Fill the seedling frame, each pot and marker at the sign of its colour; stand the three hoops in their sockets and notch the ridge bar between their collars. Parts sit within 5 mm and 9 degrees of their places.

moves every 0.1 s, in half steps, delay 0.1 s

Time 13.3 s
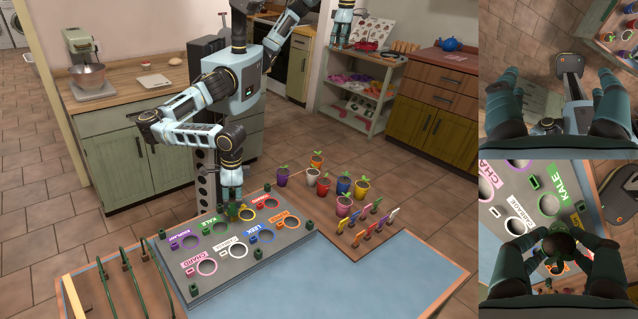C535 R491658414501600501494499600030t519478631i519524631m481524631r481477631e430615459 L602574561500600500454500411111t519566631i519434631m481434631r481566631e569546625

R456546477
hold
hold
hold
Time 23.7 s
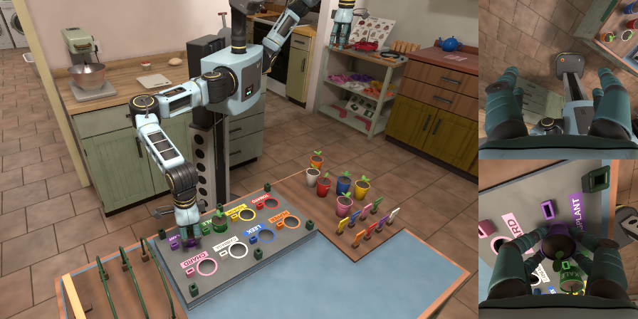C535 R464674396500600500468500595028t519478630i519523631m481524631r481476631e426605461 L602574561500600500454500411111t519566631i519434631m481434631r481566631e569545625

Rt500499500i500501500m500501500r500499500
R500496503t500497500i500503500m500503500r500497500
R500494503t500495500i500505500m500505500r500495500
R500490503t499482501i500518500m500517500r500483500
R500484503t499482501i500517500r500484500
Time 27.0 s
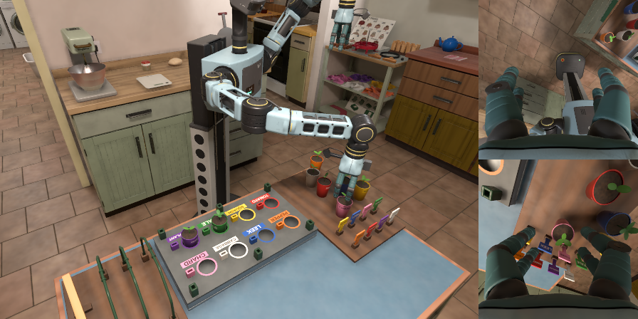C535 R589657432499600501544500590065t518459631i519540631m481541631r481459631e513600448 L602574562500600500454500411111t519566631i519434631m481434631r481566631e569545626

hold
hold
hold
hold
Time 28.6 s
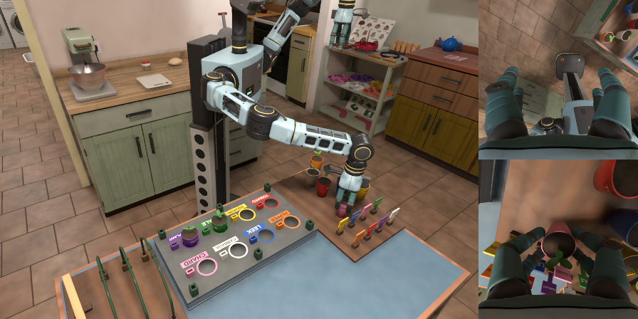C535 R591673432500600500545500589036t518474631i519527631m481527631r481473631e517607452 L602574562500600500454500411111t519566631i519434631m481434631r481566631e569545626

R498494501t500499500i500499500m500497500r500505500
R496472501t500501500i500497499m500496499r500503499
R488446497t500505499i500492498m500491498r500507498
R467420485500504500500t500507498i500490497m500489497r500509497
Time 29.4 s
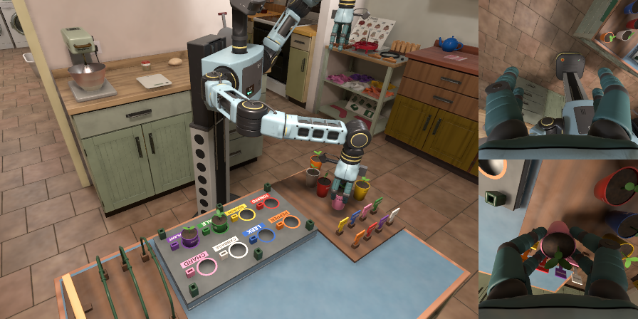C535 R580658427500600499549500587031t519476630i519524631m481523631r481476631e505600444 L602574562500600500454500411111t519566631i519434631m481434631r481566631e569545626

R369470434501514502500
R366482434501514502500
R366490434501514502500i500488497
R366496434501516502500
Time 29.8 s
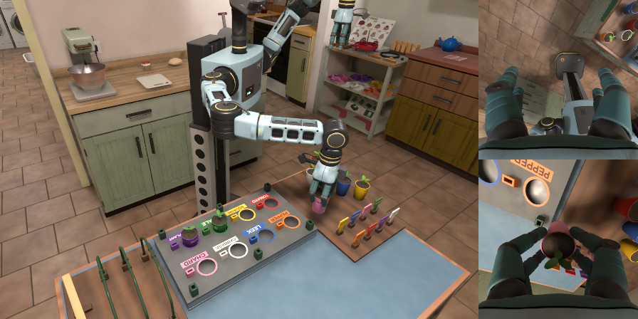C535 R562654417500600500554500584031t519476630i519524631m481523631r481477631e491599440 L602574561500600500454500411111t519566631i519434631m481434631r481566631e569545626

R366498434501516502500
R366500434501516502500
R366500434500516500500
R366502434500516500500
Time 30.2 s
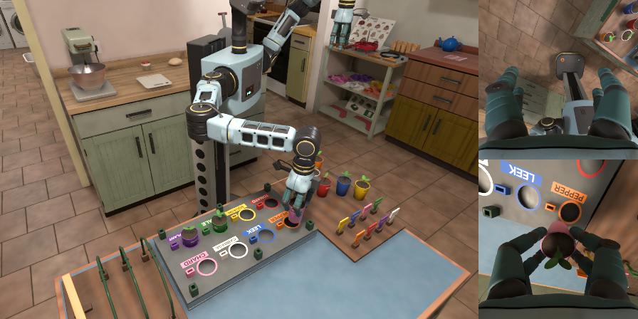C535 R539654405500600500562500578031t519476630i519524631m481523631r481477631e470600439 L602574561500600500454500411111t519566631i519434631m481434631r481566631e569545626

R368502433498516501500
R368500433500516503500
R369500434500516503500
R367500436500516500500
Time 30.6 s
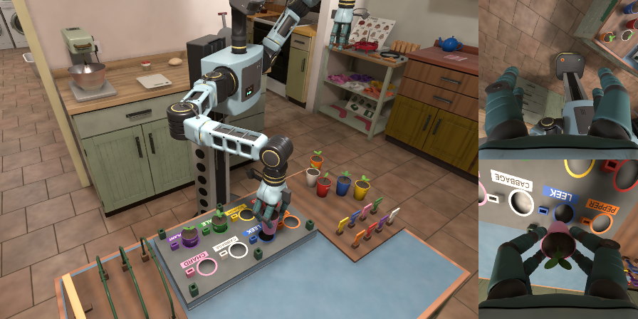C535 R518655394500600500568500573031t519476630i519524631m481523631r481477631e458601441 L602574561500600500454500411111t519566631i519434631m481434631r481566631e569545626

R367502436500514500500
R367502436498514501500
R369504434498514501500
R371512438498514501500
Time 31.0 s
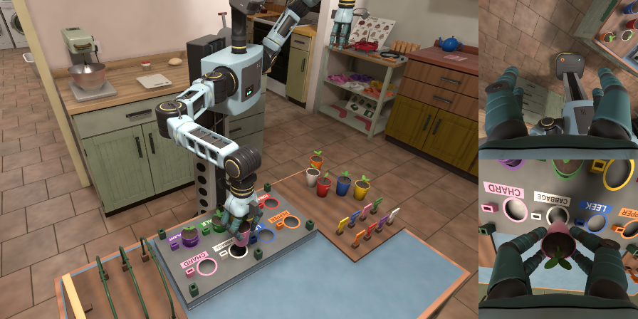C535 R498655384500600500574499567031t519476630i519524631m481523631r481477631e450601444 L602574561500600500454500411111t519566631i519434631m481434631r481566631e569545626

R378524440498512501500
R402540453
R429550467498506501500
R460540482
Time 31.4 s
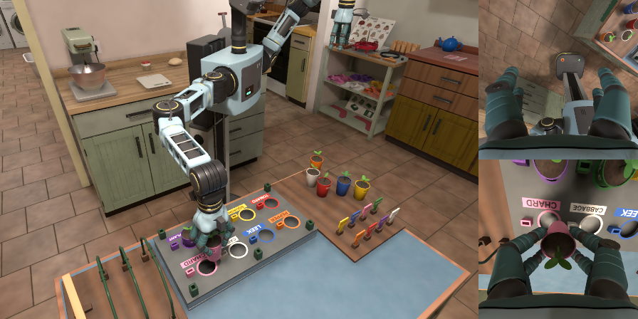C535 R481661375500600501578499563031t519476630i519524631m481523631r481477631e448602445 L602574561500600500454500411111t519566631i519434631m481434631r481566631e569545626

hold
hold
hold
hold
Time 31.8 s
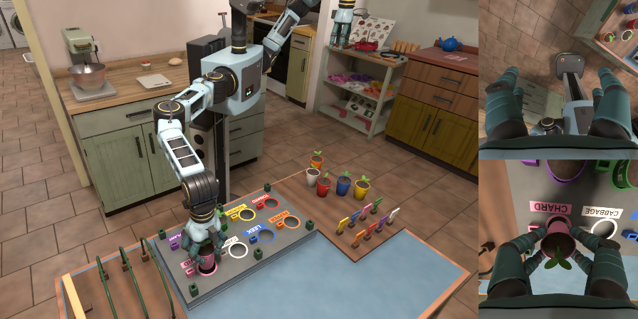C535 R479664374500600500578500563031t519476630i519524631m481523631r481477631e449602444 L602574561500600500454500411111t519566631i519434631m481434631r481566631e569545626

hold
hold
R502498503
hold
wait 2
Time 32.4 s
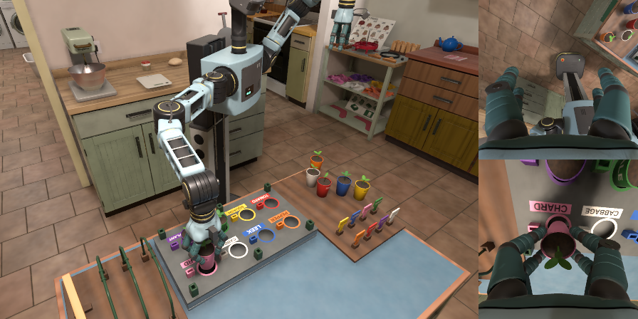C535 R479664374500600500578500563031t519476630i519524631m481523631r481477631e449602444 L602574561500600500454500411111t519566631i519434631m481434631r481566631e569545626

hold
R500514503
R498530504
R498544504
R498548504
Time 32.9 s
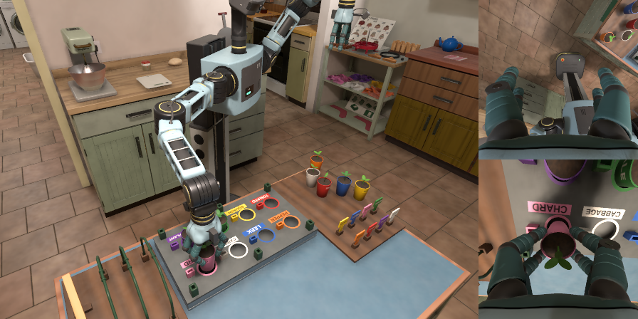C535 R479667374500600500578500563031t519476630i519524631m481523631r481477631e449602444 L602574561500600500454500411111t519566631i519434631m481434631r481566631e569545626

R500540503
R500530503
R500518503
hold
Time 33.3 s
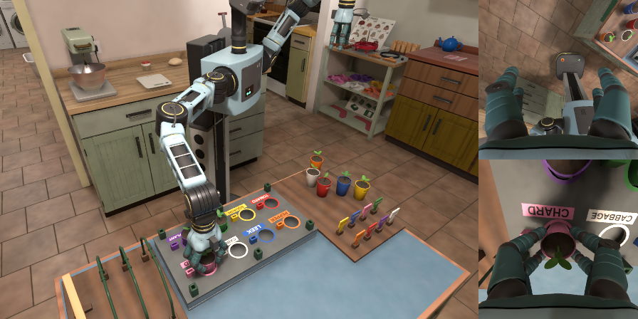C535 R479674374500600500578500562031t519476630i519524631m481523631r481477631e450603444 L602574561500600500454500411111t519566631i519434631m481434631r481566631e569545626

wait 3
R500498503t500505499i501491498m501491498r501509498
Rt500502499i500497499m500497499r500503499
R500496503t500499500i500501500m500501500r500499500
R500494503t500497500i500503500m500503500r500497500
R500490503t500495500i500505500m500505500r500495500
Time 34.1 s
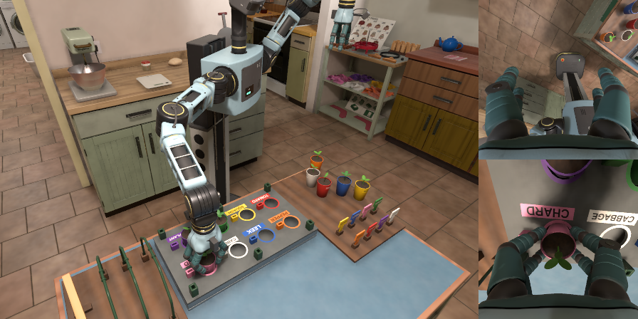C535 R479674374500600500578500562034t519475630i519525631m481525631r481475631e450603444 L602574561500600500454500411111t519566631i519434631m481434631r481566631e569545626

R500482503t500483501i500517500m500517500r500483500
R500464503
R502444506t500490500i500511500m500511500r500489500
R515418514500496500500i500504500
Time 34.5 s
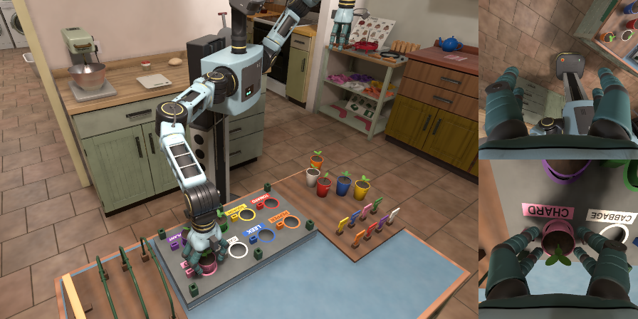C535 R479671374500600500578500563062t519460631i519539631m481538631r481462631e449602444 L602574561500600500454500411111t519566631i519434631m481434631r481566631e569545626

R532402527500492500500
R560404545500488500500
R583418564500484500500
R601440578501482502500
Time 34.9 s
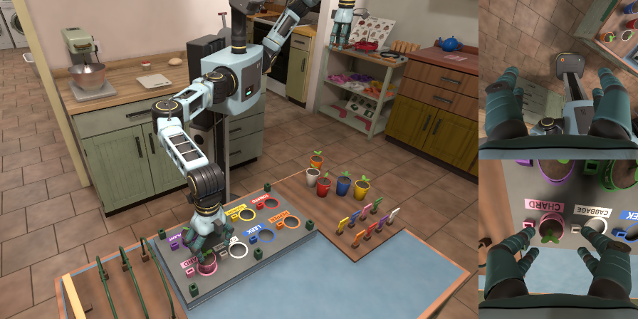C535 R483659377500600500576500565065t519459631i519541631m481540631r481460631e447601445 L602574561500600500454500411111t519566631i519434631m481434631r481566631e569545626

R611458585501480502500
R616476589503480500500
R619486589502478499500
R620494591502476499500
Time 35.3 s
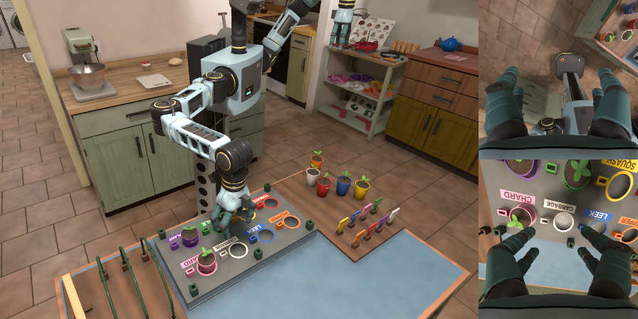C535 R500651389499600499569501572065t519459631i519541631m481540631r481460631e448600445 L602574561500600500454500411111t519566631i519434631m481434631r481566631e569545626

R621500593502476499500
R620502594502476499500
R618504592502476499500
R618504592502474499500e569500480 Le500500497
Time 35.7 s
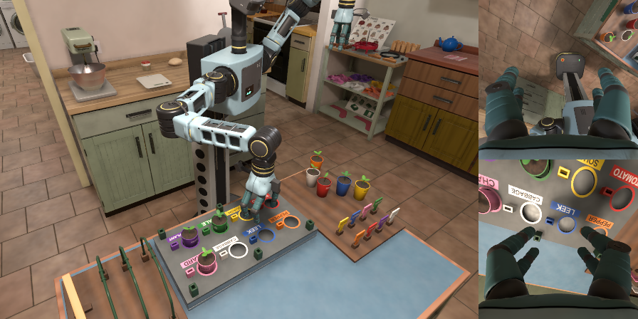C535 R521650404499600500558501581065t519459631i519541631m481540631r481460631e456601442 L602574561500600500454500411111t519566631i519434631m481434631r481566631e569545625

R620504591502474499500
R620504591502474499500
R617502591502476499500
R617504591500476500500
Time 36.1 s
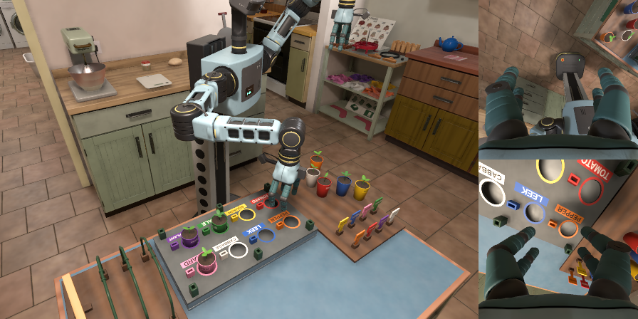C535 R537651416499600500548500588065t519459631i519541631m481540631r481460631e465601439 L602574561500600500454500411111t519566631i519434631m481434631r481566631e569545625

R617502591499476498500
R618504592499476498500
R617504591500476497500
R617504591502476499500
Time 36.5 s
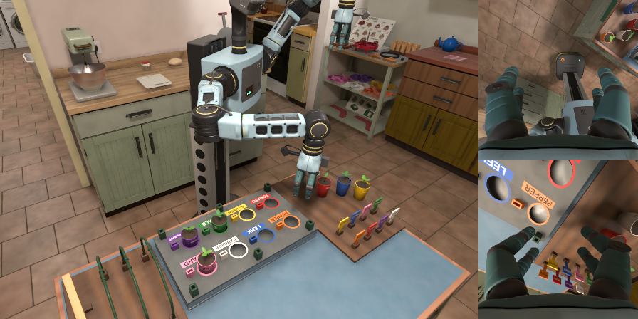C535 R556652430499600500536501593065t519459631i519541631m481540631r481460631e480602438 L602574561500600500454500411111t519566631i519434631m481434631r481566631e569545626

R619506589502476499500
R619506589500478497500
R617508591499480498500e619496545
R616512589499480498500
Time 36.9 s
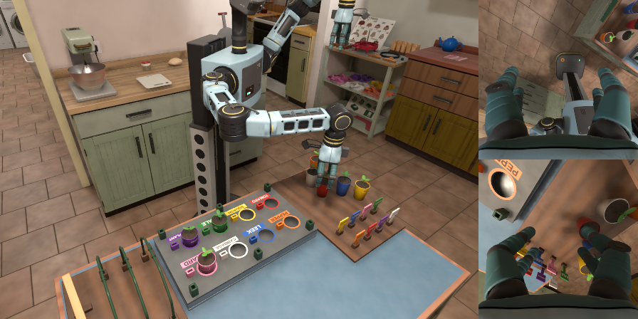C535 R575653443499600500524500597065t519459631i519541631m481540631r481460631e499602442 L602574561500600500454500411111t519566631i519434631m481434631r481566631e568545626

R612516587499482498500
R598522575500484497500
R578528560
R548522539500494497500
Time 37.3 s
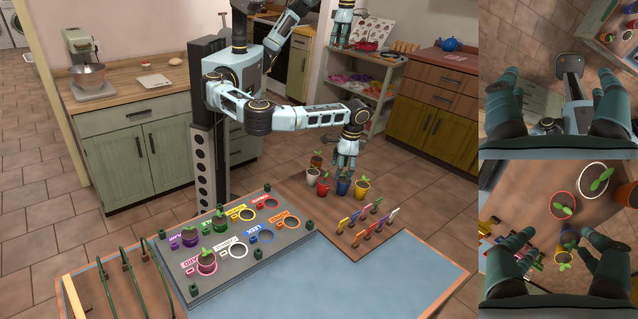C535 R594656458499600500513500599065t519459631i519541631m481540631r481460631e520603453 L602574562500600500454500411111t519566631i519434631m481434631r481566631e568545626

hold
hold
R500500500
hold
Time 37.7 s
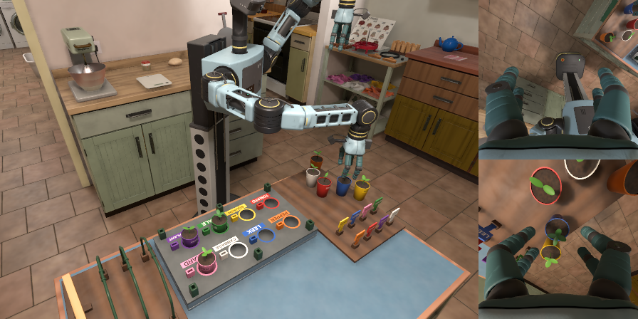C535 R599658461500600500512500599065t519459631i519541631m481540631r481460631e523603456 L602574562500600500454500411111t519566631i519434631m481434631r481566631e568545626

hold
R499520498t500506500i500495500m500495500r500505500
R499542498
R497564500i500495500m500495500r500505500
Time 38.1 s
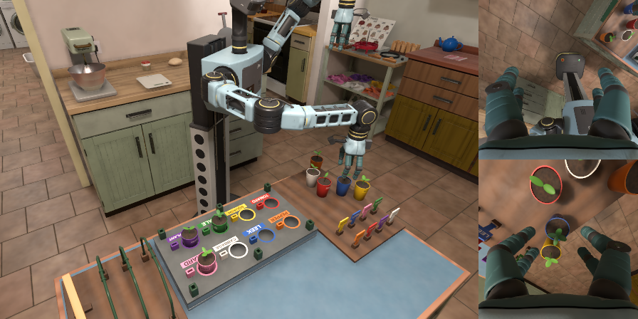C535 R599659461500600500512500599064t519460631i519540631m481540631r481460631e523604456 L602574562500600500454500411111t519566631i519434631m481434631r481566631e568545626

R497570500t500505500i500495500m500495500r500505500
R497564500t500505500i500495500m500495500r500505500
R497550500t500505500i500495500m500495500r500505500
R497530500t500505500i500495500m500495500r500505500
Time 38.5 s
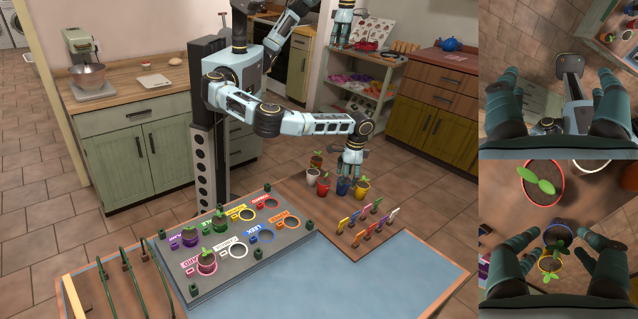C535 R599669461500600500512500599050t519467631i519534631m481534631r481466631e523608456 L602574562500600500454500411111t519566631i519434631m481434631r481566631e568545626

Rt500505500i500495500m500495500r500505500
R497506502t500505500i500495500m500495500r500505500
Rt500504500i500495500m500495500r500505500
Rt500504500i500495500m500495500r500505500
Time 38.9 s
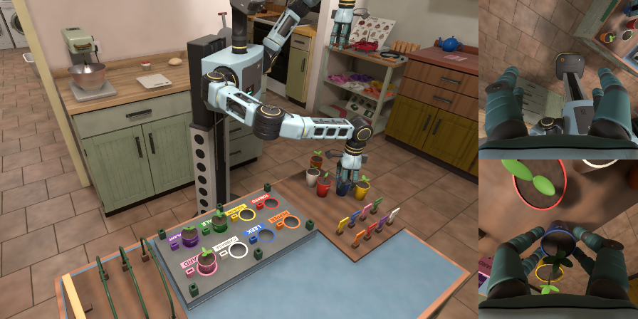C535 R599673461500600500512500599039t519473631i519529631m481528631r481472631e523610457 L602574562500600500454500411111t519566631i519434631m481434631r481566631e568545626

R498498501t500504500i500495500m500495500r500505500
R497492500t500499500i500499500m500498500r500505500
R497468500m500500499r500502500
R495438496t500503499i500494498m500494498r500504498
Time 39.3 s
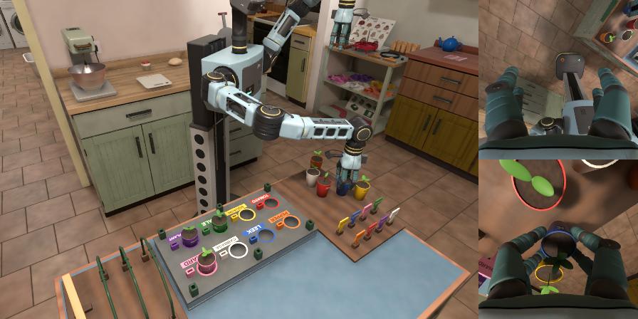C535 R599673461500600500512500599034t519476631i519526631m481525632r481476631e523610457 L602574562500600500454500411111t519566631i519434631m481434631r481566631e568545626

R488402494500498500500t500508498i500489497m500488497r500510497
R478378486500496500500i500489497
R458368473500494500500t500507498i500488497m500488497r500511497
R440374457500494500500t499508498i500487496m500488496r500512496
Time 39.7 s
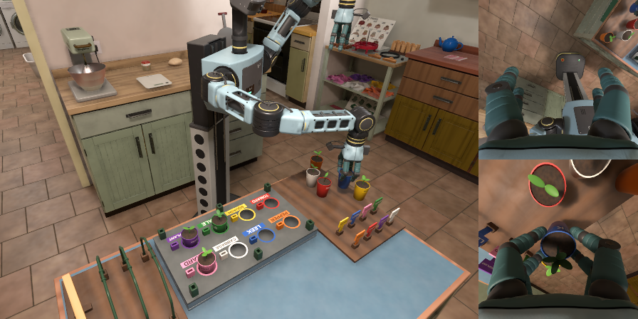C535 R598661460500600500511500599031t519476630i519524631m481523631r481477631e521605455 L602574562500600500454500411111t519566631i519434631m481434631r481566631e568545626

R417396439500492500500m500487496r500513496
R399422425
R386454414500492503500
R377480409500492503500
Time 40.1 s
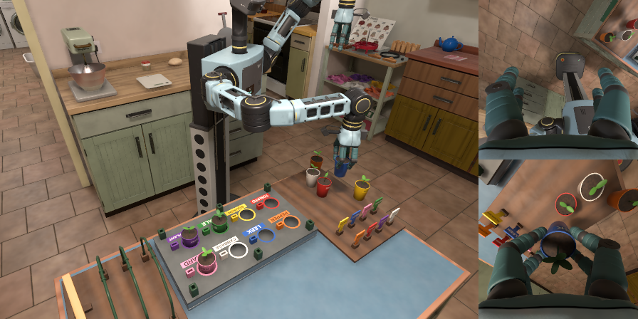C535 R585643450501600500507500600031t519477630i519524631m481523631r481477630e507598445 L602574562500600500454500411111t519566631i519434631m481434631r481566631e568545626

R376502407500492503500
R376518407501492502500
R376528407501492502500
R376532410501492502500
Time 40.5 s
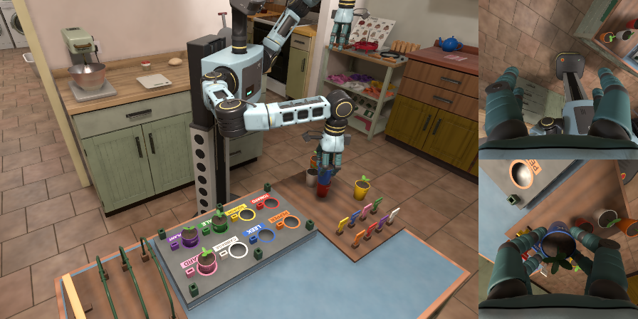C535 R569642438501600500503500600031t519477630i519524631m481523631r481477630e493599440 L602574561500600500454500411111t519566631i519434631m481434631r481566631e569545626

R376534410498492501500
R378536410498492501500
R380540412
R381542413500494500500
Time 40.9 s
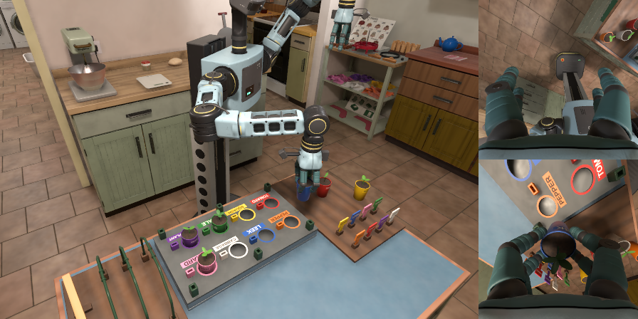C535 R550648423500600500499500600031t519477630i519524631m481523631r481477630e475601438 L602574561500600500454500411111t519566631i519434631m481434631r481566631e569545626

R383550417501494502500
R390554419498494501500
R409560435498496501500
R433560452
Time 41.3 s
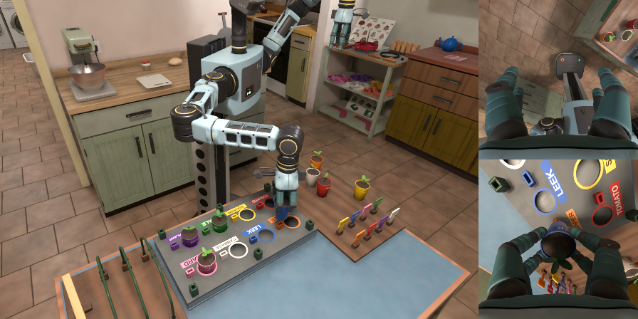C535 R530657408500600501495499600031t519477630i519524631m481523631r481477630e459602441 L602574561500600500454500411111t519566631i519434631m481434631r481566631e569545626

R460544472498498501500
hold
hold
R497500502t500506499i500492498m500491498r500508498
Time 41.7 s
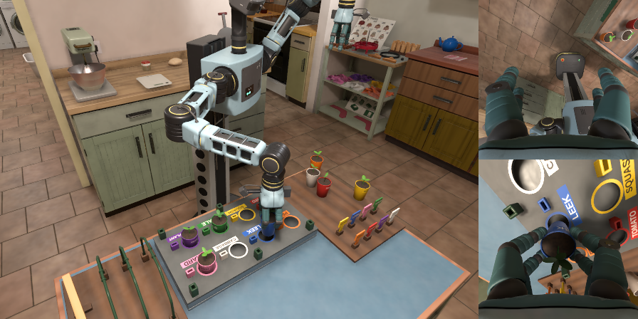C535 R523664403500600500494500600031t519477630i519524631m481523631r481477630e457603441 L602574561500600500454500411111t519566631i519434631m481434631r481566631e569545626

hold
hold
hold
R498514504
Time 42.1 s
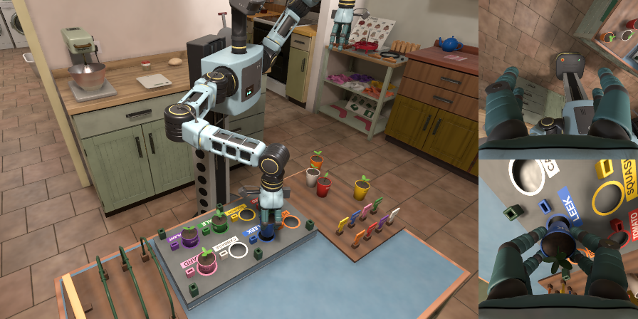C535 R523664403500600500494500600031t519477631i519524631m481523631r481477631e457603441 L602574561500600500454500411111t519566631i519434631m481434631r481566631e569545626

R495530504
R495544504
R497548502
R498540504
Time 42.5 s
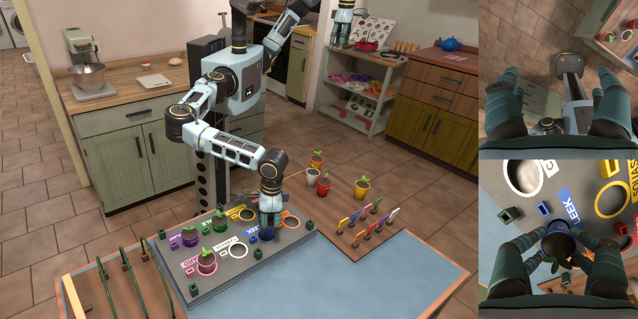C535 R523670403500600500494500600031t519477631i519524631m481523631r481477631e457604441 L602574561500600500454500411111t519566631i519434631m481434631r481566631e569545626

R500530503t500507498i500489497m500489496r500510497
R498518504t500508498i500488497m500487496r500512497
R500508503
Rt500506499i500492498m500491498r500508498
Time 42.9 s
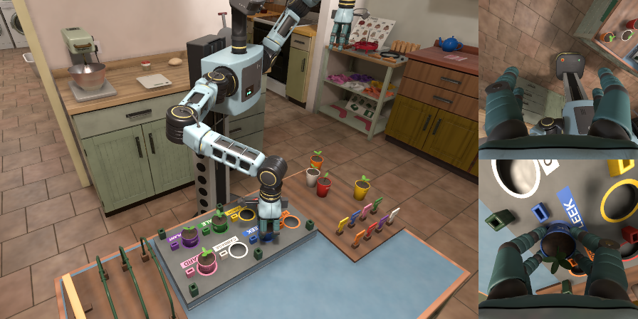C535 R523674403500600500494500600031t519477631i519524631m481523631r481477631e458604441 L602574561500600500454500411111t519566631i519434631m481434631r481566631e569545626

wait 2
Rt500504499i500494499m500493498r500506499
R500498503t500501500i500498500m500498500r500502500
R500496503t500499500i500501500m500501500r500499500
R500494503t500497500i500503500m500503500r500497500
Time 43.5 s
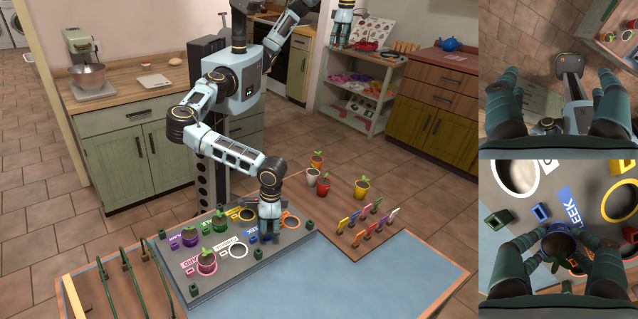C535 R523674403500600500494500600033t519476631i519525631m481524631r481476631e458604441 L602574561500600500454500411111t519566631i519434631m481434631r481566631e569545625

R498490501t500495500i500505500m500505500r500495500
R498482501t499483500i500517500m500517500r500482500
R500464503t499485500i500514500m500515500r500485500
R503440508t499490500i500510500m500511500
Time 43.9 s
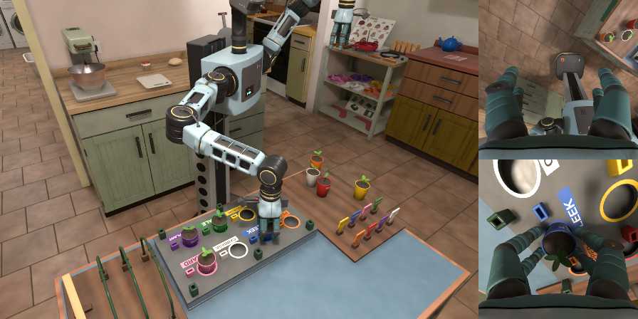C535 R523672403500600500494500600052t519465631i519534631m481533631r481467631e458604441 L602574561500600500454500411111t519566631i519434631m481434631r481566631e569545625

R512414523500498500500t500497500
R526396546500494500500
R544402574500492500500
R560420600500488500500
